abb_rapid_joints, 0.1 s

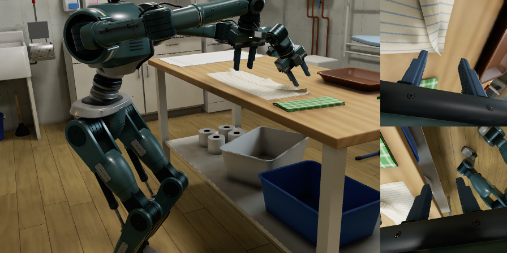R joints 98 18 -88 67 -69 95 -83, 516 -47 699, -19 20 -96, -71 -71 -1, 40. L joints 80 22 -78 62 -135 88 -8, 670 235 603, 39 38 -84, 61 57 55, 50. Torso joints 360. Camera 860 -1364 944, -36 88 -31, 93 37 -5
T_ROB_R: MoveAbsJ [98.4,17.6,-87.6,67.1,-68.8,95.4,-83.1], vmax, fine, tool0;
T_ROB_R: g_MoveTo 40.1;
T_ROB_L: MoveAbsJ [80.1,21.9,-78.0,61.6,-135.1,88.3,-8.4], vmax, fine, tool0;
T_ROB_L: g_MoveTo 50.4;
Set_torso [360.1];

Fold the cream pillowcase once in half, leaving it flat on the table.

T_ROB_L: MoveAbsJ [79.6,20.5,-78.3,58.8,-136.0,86.8,-7.5], vmax, fine, tool0;
